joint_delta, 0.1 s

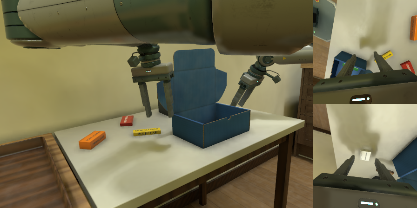R joints 70 58 -75 105 -117 66 -144, 693 -343 48, 46 10 -88, -22 98 0, 80. L joints 94 34 -95 99 95 -79 11, 624 124 116, 2 -14 -99, 81 59 -7, 70. Torso joints 613. Base. Camera 11 477 322, 85 -47 -24, -50 -86 -6

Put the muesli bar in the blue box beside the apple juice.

R497499499499497497501500 L483511509464507502332500 T504 B500500500
